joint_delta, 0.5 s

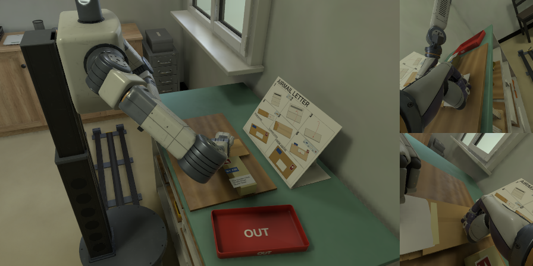R joints 55 52 -101 100 51 -1 7, 470 -107 37, 17 30 -94, 47 81 35, 0, tips 21 43 81, 18 43 123, 6 44 75, -10 40 66, -22 39 60. L joints 32 29 -95 112 -12 -33 51, 295 -103 28, 15 -34 -93, -39 84 -37, 0, tips 21 -44 80, 17 -46 124, 7 -44 74, -10 -40 66, -23 -38 59. Torso joints 792. Base. Camera 58 -1005 854, 27 76 -60, 95 -32 2

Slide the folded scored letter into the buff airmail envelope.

R502494492489501503501500t500501499i498505501m500500500r500500500l500500500 L581489493440574556506500t500500500i499498501m500500500r500500500l500500500 T499 B500500500
